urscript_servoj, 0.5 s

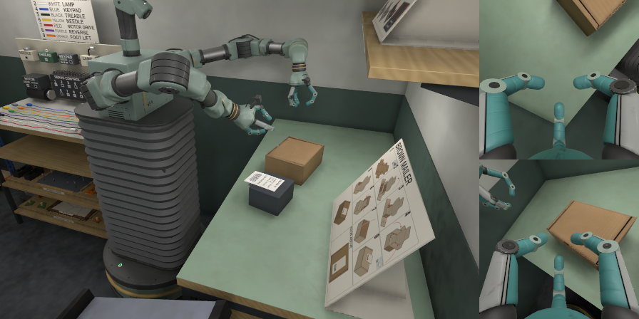R joints 112 20 -126 121 24 -49 -91, 550 57 179, 64 60 -48, 10 -68 -72, 43, tips 0 -30 147, 26 15 146, -26 15 147. L joints 103 43 -98 67 -109 99 -127, 631 328 179, 16 -13 -98, -51 -86 4, 49, tips 0 33 133, 28 -16 133, -28 -16 133. Torso joints 307. Base. Camera 803 -1009 645, -28 82 -49, 94 33 1
servoj([1.9615, 0.3427, -2.2073, 2.1057, 0.4257, -0.8582, -1.5819]) # right
rq_move(177) # right
set_thumb([0.000, -0.030, 0.147]) # right
set_index([0.026, 0.015, 0.146]) # right
set_middle([-0.026, 0.015, 0.147]) # right
servoj([1.7894, 0.7465, -1.7149, 1.1657, -1.8954, 1.7237, -2.2211]) # left
rq_move(167) # left
set_thumb([0.000, 0.033, 0.133]) # left
set_index([0.028, -0.016, 0.133]) # left
set_middle([-0.028, -0.016, 0.133]) # left
set_torso([0.307])
set_base([0.000, 0.000, 0.0000])

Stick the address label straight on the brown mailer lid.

servoj([1.7341, 0.4286, -2.0835, 2.3129, 0.5316, -1.5725, -1.1810]) # right
rq_move(176) # right
set_index([0.026, 0.015, 0.147]) # right
set_thumb([0.000, 0.033, 0.134]) # left
set_middle([-0.029, -0.016, 0.133]) # left
set_base([0.000, 0.000, 0.0003])
